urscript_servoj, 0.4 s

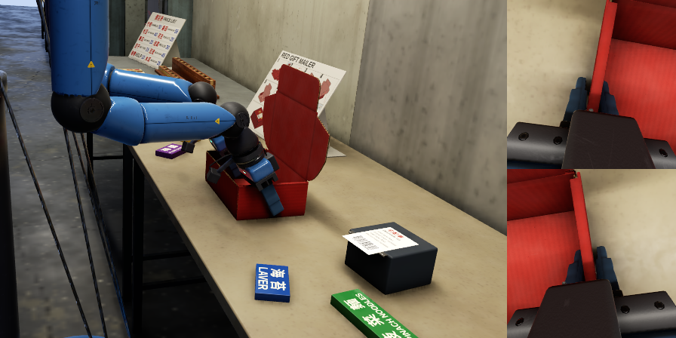R joints -15 -8 95 -13 -60 19, 473 -153 28, 48 -7 -87, -1 -100 8, 16. L joints -25 -5 91 -17 -62 27, 475 97 27, 49 7 -87, -2 -100 -9, 17. Torso joints 777. Base. Camera -31 -1183 503, 38 87 -32, 92 -37 8
servoj([-0.2656, -0.1439, 1.6546, -0.2282, -1.0520, 0.3257]) # right
rq_move(211) # right
servoj([-0.4338, -0.0870, 1.5938, -0.3035, -1.0883, 0.4783]) # left
rq_move(210) # left
set_torso([0.777])
set_base([0.000, 0.000, 0.0000])

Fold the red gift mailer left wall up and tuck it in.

servoj([-0.2658, -0.1574, 1.6730, -0.2453, -1.0378, 0.3309]) # right
rq_move(173) # right
servoj([-0.4445, -0.1075, 1.6242, -0.3238, -1.0841, 0.5035]) # left
rq_move(175) # left
set_torso([0.776])
set_base([0.000, 0.000, -0.0009])
